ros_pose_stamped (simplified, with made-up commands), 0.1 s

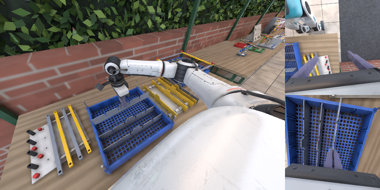R 495 -192 115, 0 -3 -100, 100 -8 0, 3. L 350 370 298, 0 0 -100, 0 100 0, 128. Base. Head -38 44. Camera 134 -51 559, 56 -45 -70, -62 -78 0
right_pose: {position: {x: 0.4946, y: -0.1918, z: 0.1148}, orientation: {x: 0.735, y: 0.678, z: -0.011, w: 0.013}}
right_gripper: {position: 0.0032}
left_pose: {position: {x: 0.3505, y: 0.3703, z: 0.2982}, orientation: {x: 0.001, y: -1.000, z: 0.000, w: 0.000}}
left_gripper: {position: 0.1280}
base: {forward: 0.0000, left: 0.0000, turn_left: 0.000}
head: {pan: -0.671, tilt: 0.772}

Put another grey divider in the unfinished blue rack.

right_pose: {position: {x: 0.4946, y: -0.1918, z: 0.1128}, orientation: {x: 0.735, y: 0.678, z: -0.011, w: 0.013}}
right_gripper: {position: 0.0003}
left_pose: {position: {x: 0.3505, y: 0.3706, z: 0.2982}, orientation: {x: 0.001, y: -1.000, z: 0.000, w: 0.000}}
base: {forward: -0.0001, left: 0.0000, turn_left: 0.000}
